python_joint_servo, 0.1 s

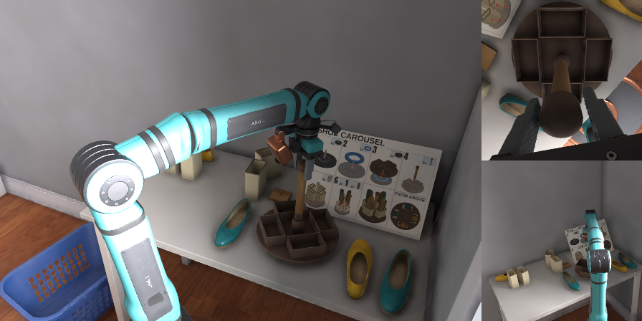R joints 44 -13 105 0 88 -168, 397 -319 272, 0 0 -100, -83 -56 0, 48. Camera -599 -334 925, 83 17 -53, 20 -98 0
arm.servo_j([0.759, -0.224, 1.828, 0.000, 1.534, -2.925])
arm.gripper.move(0.048)

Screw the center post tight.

arm.servo_j([0.758, -0.223, 1.828, 0.000, 1.535, -2.925])
arm.gripper.move(0.024)
